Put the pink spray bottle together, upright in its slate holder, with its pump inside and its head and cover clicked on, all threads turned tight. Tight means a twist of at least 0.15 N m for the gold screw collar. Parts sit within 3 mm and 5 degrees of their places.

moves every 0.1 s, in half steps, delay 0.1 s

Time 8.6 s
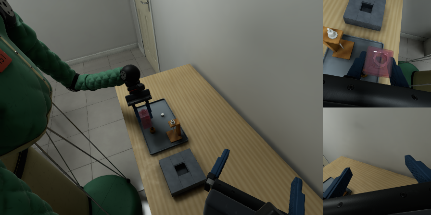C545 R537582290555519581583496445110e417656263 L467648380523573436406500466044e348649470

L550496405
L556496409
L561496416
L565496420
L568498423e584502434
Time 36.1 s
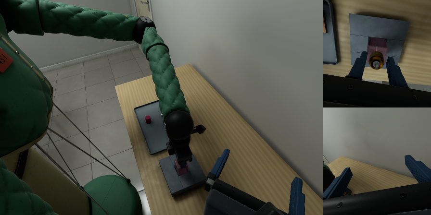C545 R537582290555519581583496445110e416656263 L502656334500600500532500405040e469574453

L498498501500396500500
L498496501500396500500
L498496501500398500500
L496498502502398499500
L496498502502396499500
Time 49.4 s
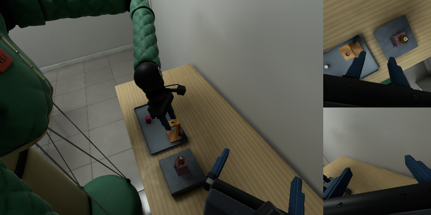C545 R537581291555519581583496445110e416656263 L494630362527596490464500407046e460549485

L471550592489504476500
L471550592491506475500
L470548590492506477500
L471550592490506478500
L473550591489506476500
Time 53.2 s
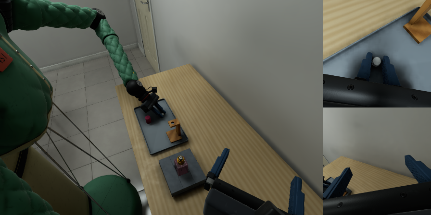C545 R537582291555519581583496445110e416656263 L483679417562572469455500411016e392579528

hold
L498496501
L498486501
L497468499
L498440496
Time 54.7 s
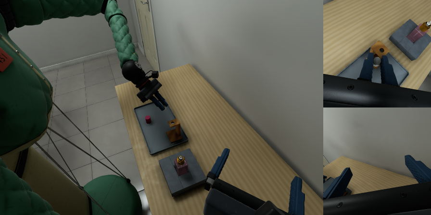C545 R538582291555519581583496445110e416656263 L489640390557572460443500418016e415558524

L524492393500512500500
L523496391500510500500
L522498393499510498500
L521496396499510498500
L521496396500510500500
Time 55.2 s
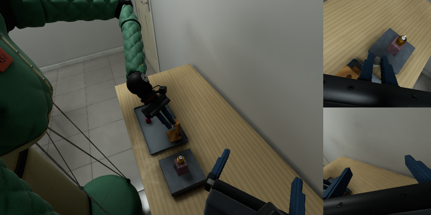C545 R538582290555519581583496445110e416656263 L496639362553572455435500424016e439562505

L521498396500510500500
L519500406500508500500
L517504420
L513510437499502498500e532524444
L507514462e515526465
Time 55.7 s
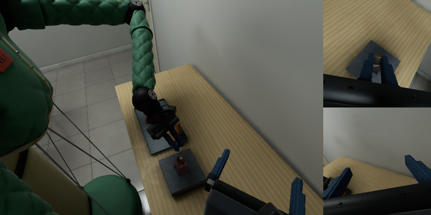C545 R538582290555519581583496445110e416656263 L502640337550572452430500428016e456564484

L501512482e507518481
L498506496e503508492
hold
hold
hold
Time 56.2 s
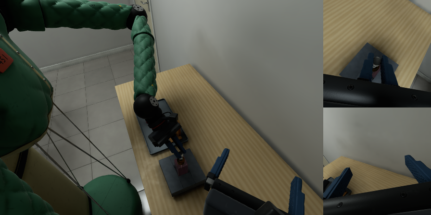C545 R537582291555519581583496445110e416656263 L503643333550571451430500428016e458568479

hold
hold
L496498502
L495498504
hold
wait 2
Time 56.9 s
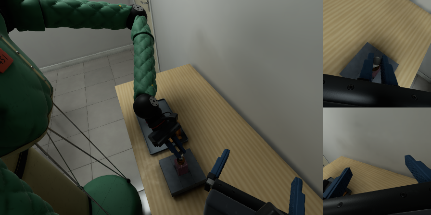C545 R537582290555519581583496445110e416656263 L503643333550571451430500428016e458568479

L498500501
L499504503
L499508503
L496506502
L496504500
L496504502
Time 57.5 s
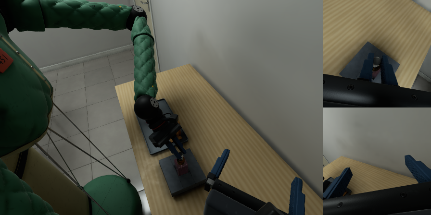C545 R537582290555519581583496445110e416656263 L503645333550571451430500428016e458569479

L498504501
L498506501
hold
hold
hold
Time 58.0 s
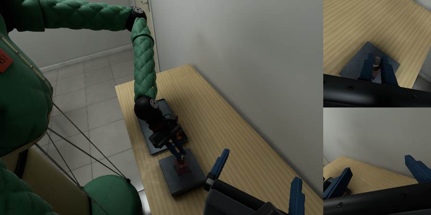C545 R537582290555519581583496445110e416656263 L503646333551571451430501428016e457570479

L496506502
L496510502
L498512501501500502500
L498514501
hold
L496508502
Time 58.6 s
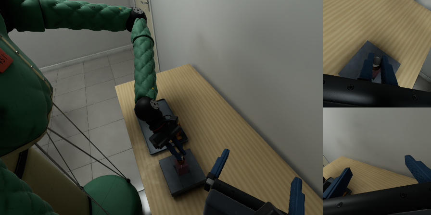C545 R537582290555519581583496445110e416656263 L503647333550571451430500428016e457571479

hold
hold
L498500501
L498494501
hold
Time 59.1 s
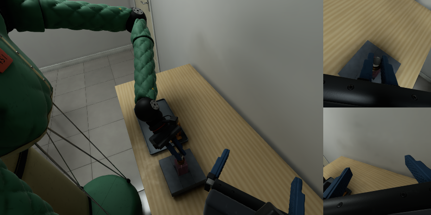C545 R537582290555519581583496445110e416656263 L503647333550571451430500428016e457571479

hold
hold
L496494502499500498539
hold
hold
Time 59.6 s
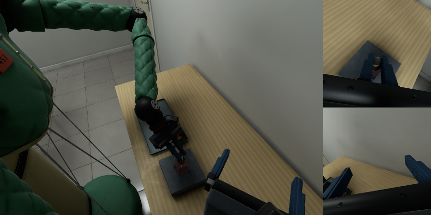C545 R537582290555519581583496445110e416656263 L503647333550572451430500428017e458570479

hold
L496496502
L493486503
L490472507
L484464518
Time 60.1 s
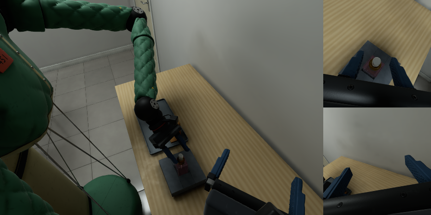C545 R538582290555519581583496445110e416656263 L503646334550571451430500428055e457570479

L475464533
L463482554500496500500
L452500574501492502500e448508565
L444516591501488502500
L443522593500484500500
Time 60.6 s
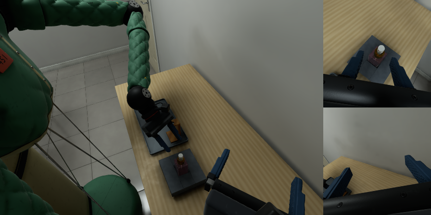C545 R537582290555519581583496445110e416656263 L496641344551572453432500426055e451567490

L443528593500482500500
L444528591500484500500
L446528590500484500500
L447528592501482502500
L446526594501482502500
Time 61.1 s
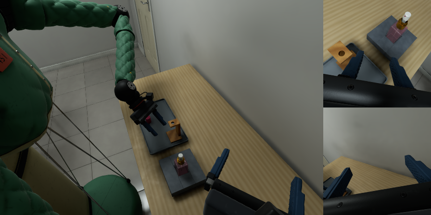C545 R537582290555519581583496445110e416656263 L482648369557572461444500417055e429574509

L448526594500482500500
L444528595500482500500
L444528591500482500500
L445530593500484500500
L451530586500486500500
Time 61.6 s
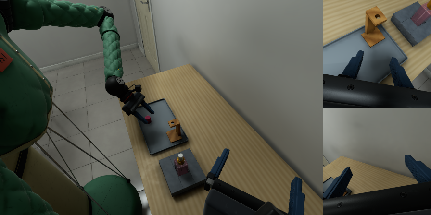C545 R537581291555519581583496445110e416656263 L468655394562573471458500409055e402577525

L462532572502490499500
L474532549
L487528530500498500500
L495522513
L501510502
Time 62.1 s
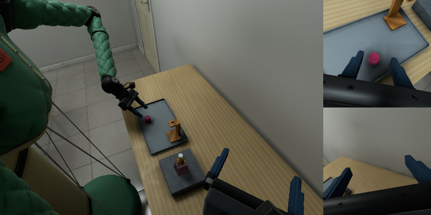C545 R537581291555519581583496445110e416656263 L459664410564573476465500406055e383576532

hold
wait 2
L497498499
hold
L498500496
hold
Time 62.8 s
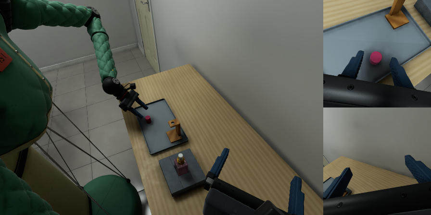C545 R537581291555519581583496445110e416656263 L460665411564573476465500406055e383577532

hold
hold
L503510497
L507524497
L513540494
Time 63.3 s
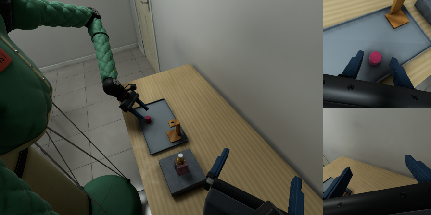C545 R537581291555519581583496445110e416656263 L460667410564573476465500406055e384577531

L517548494
L513540494
L506524495
L501510497
hold
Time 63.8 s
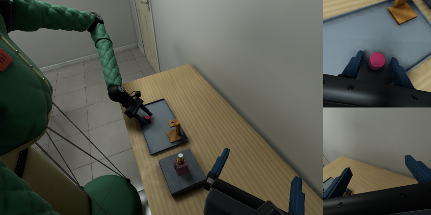C545 R537582291555519581583496445110e416656263 L464677409564573476465500406055e387583528

L498498501
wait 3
L497498499500500500460
L497498499500500500460
L497498499500500500460
L499498498500500500463
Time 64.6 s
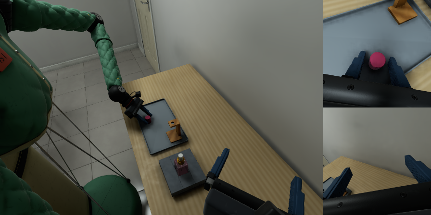C545 R537582291555519581583496445110e416656263 L464677409564573476465500406037e387584528

hold
hold
L498490501
L498476501
L500454496
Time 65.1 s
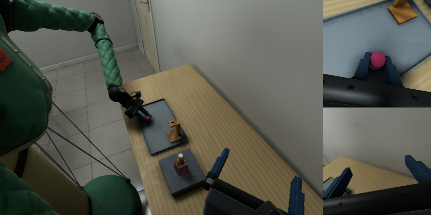C545 R537582291555519581583496445110e416656263 L464677409564573476465500406028e387583528

L504428485500502500500
L513410470502504499500
L523412453502504499500e567466492
L534420434500506500500
L541432420500508500500
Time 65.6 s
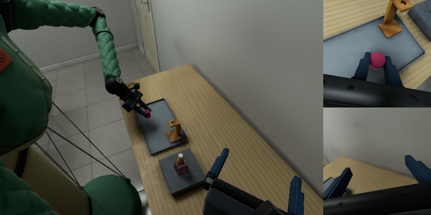C545 R537581291555519581583496445110e416656263 L467659403564573475463500407028e394576528

L544444412500508500500
L546454407500508500500
L545464405500508500500
L547470404500508500500
L549474404500506500500
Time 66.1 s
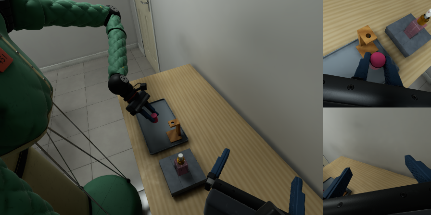C545 R538582291555519581583496445110e416656263 L478646381562573471457500410028e420575516

L549476404499506498500
L549476404499508498500
L548474406500508500500
L546474407500508500500
L546476407
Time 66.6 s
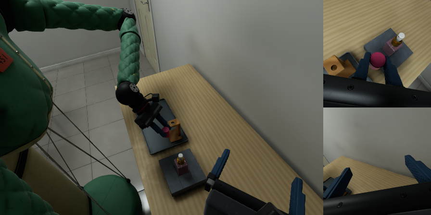C545 R538582290555519581583496445110e416656263 L492640355560573467451500413028e443575495

L543482415499504498500
L533492432
L523502453500502500500
L512508473
L502508490
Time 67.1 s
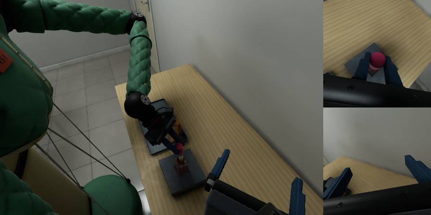C545 R538582290555519581583496445110e416656263 L502638335559573465448500415028e457574477

hold
hold
hold
hold
hold
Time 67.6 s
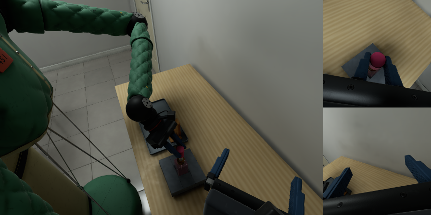C545 R537582291555519581583496445110e416656263 L503639333559573464448500415028e458575475

hold
L497496503
hold
hold
hold
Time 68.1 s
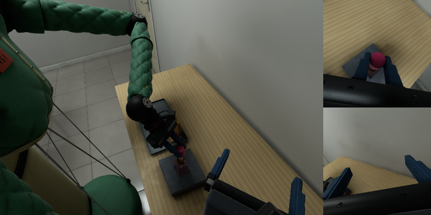C545 R537582290555519581583496445110e416656263 L503639334559573465448500415028e457575476

L496506502
L496514502
L496524502
L498526501
L498526501
L496520502
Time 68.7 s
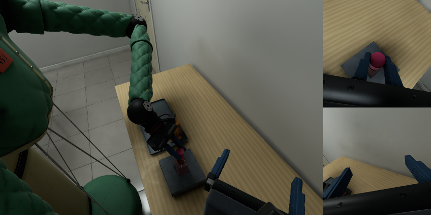C545 R537582290555519581583496445110e416656263 L503644334559573465448500415028e456578475

L496514502
L498510501
L498510501
L496512502
L496512502
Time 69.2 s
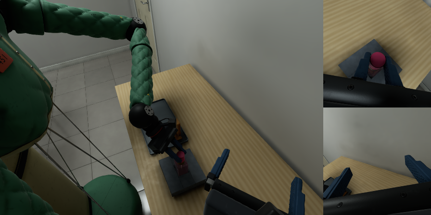C545 R537582290555519581583496445110e416656263 L503648334559573464448500415028e455581475

L496516502
hold
hold
L498504501
L498496501
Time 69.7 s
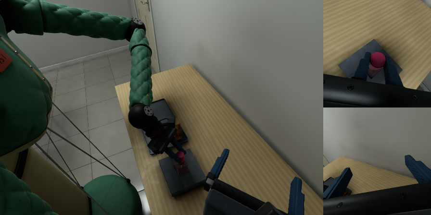C545 R537582290555519581583496445110e416656263 L503648334559572464448500415028e455581475

L498494501
hold
hold
L496494502499500498500
hold
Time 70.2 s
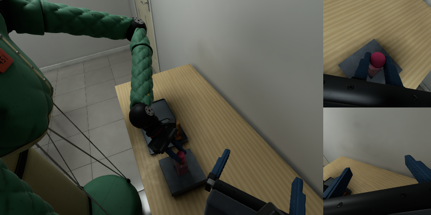C545 R538582290555519581583496445110e416656263 L503648334558573465448500415028e456580475

hold
hold
L498498501500500500532
hold
L496496502
hold
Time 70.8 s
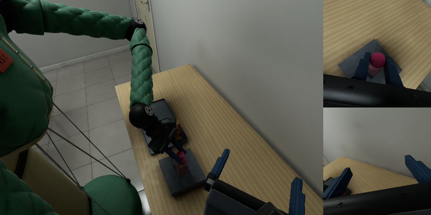C545 R537582290555519581583496445110e416656263 L503648334559573464448500415038e455581475

hold
hold
L496496502
L495486502
L491472504
L483448510
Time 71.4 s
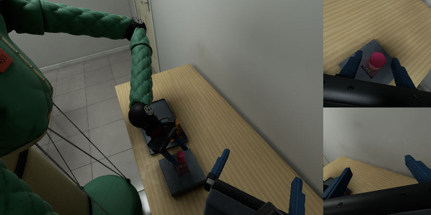C545 R537582290555519581583496445110e416656263 L503647334559573464448500415060e455580475

L474428516e501466522
L466416517
L462408522
L462412522
L463414521
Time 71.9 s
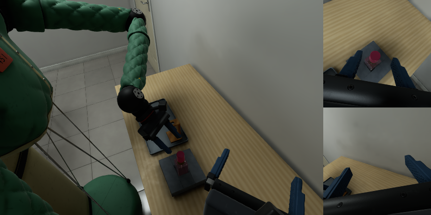C545 R537582290555519581583496445110e416656263 L496629338559573464448500415060e456571481

L467428519
L474442516
L481460511
L487476506
L493488503
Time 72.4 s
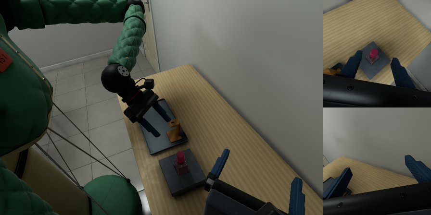C545 R537582290555519581583496445110e416656263 L489613342559573464448500415060e456560486

hold
hold
hold
hold
hold
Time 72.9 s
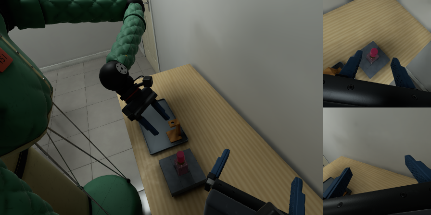C545 R537582290555519581583496445110e416656263 L489611342559573464448500415060e456559487

hold
hold
hold
hold
hold
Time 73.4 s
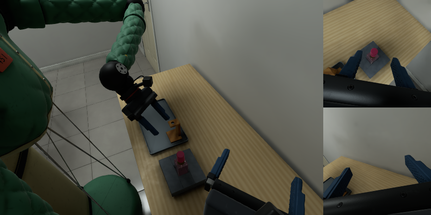C545 R537582290555519581583496445110e416656263 L489611342559573464448500415060e456559487

done
